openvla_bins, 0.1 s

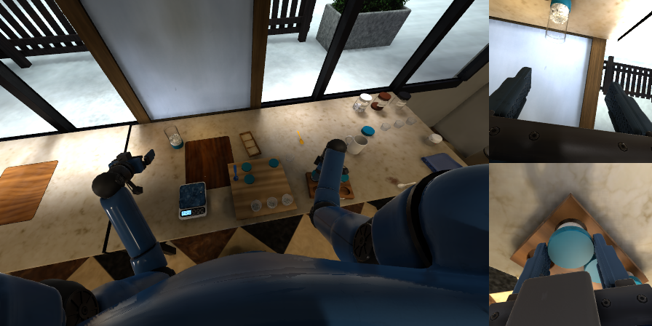R 386 57 935, 0 54 84, 57 -69 44, 57. L -422 -30 709, -15 -42 90, -98 16 -10, 94. Base. Head -10 57. Camera 894, 0 -54 -84

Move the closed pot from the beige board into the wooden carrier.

128 130 131 128 128 128 129 128 128 128 128 128 128 255 128 128 128 128 128
